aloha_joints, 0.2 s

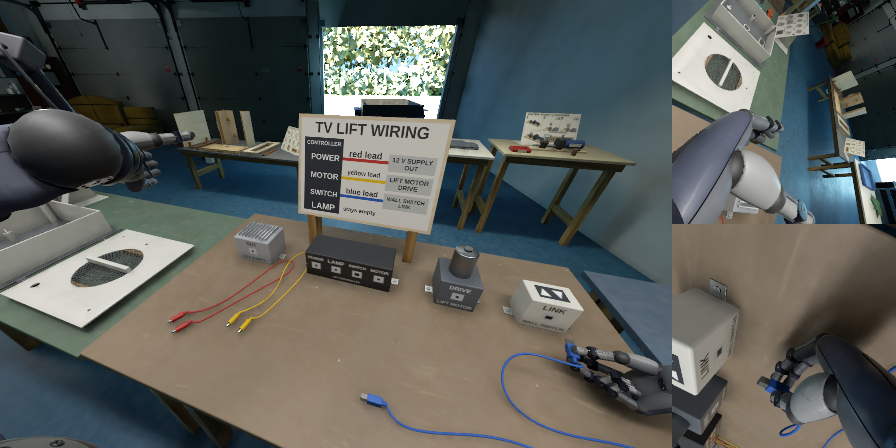R joints 43 76 -51 87 125 -63 99, 529 -351 58, 30 95 -12, 4 -14 -99, 6, tips 15 37 124, 25 58 125, 6 59 125, -10 43 56, -22 41 51. L joints 29 106 4 133 -126 89 1, 452 470 416, 99 10 -11, 13 -91 40, 96, tips 15 12 123, 21 -106 124, 4 -106 125, -13 -107 122, -28 -104 102. Torso joints 631. Base. Head 19 32. Camera 135 28 524, 80 27 -53, 32 -95 0
[0.513, 1.844, 0.063, 2.314, -2.207, 1.558, 0.012, 1.00, 0.015, 0.012, 0.123, 0.021, -0.106, 0.124, 0.004, -0.106, 0.125, -0.013, -0.107, 0.122, -0.028, -0.104, 0.102, 0.749, 1.321, -0.894, 1.518, 2.175, -1.106, 1.732, 0.07, 0.015, 0.037, 0.124, 0.025, 0.058, 0.125, 0.006, 0.059, 0.125, -0.010, 0.043, 0.056, -0.022, 0.041, 0.051, 0.631, 0.000, 0.000, 0.000, 0.323, 0.559]

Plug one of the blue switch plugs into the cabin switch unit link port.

[0.507, 1.846, 0.067, 2.313, -2.207, 1.556, 0.013, 1.00, 0.015, 0.012, 0.123, 0.021, -0.106, 0.124, 0.004, -0.106, 0.125, -0.013, -0.107, 0.122, -0.028, -0.104, 0.102, 0.769, 1.282, -0.893, 1.468, 2.166, -1.143, 1.727, 0.00, 0.022, 0.078, 0.100, 0.020, 0.039, 0.116, 0.005, 0.035, 0.110, -0.011, 0.043, 0.056, -0.022, 0.041, 0.051, 0.631, 0.000, 0.000, 0.000, 0.323, 0.559]
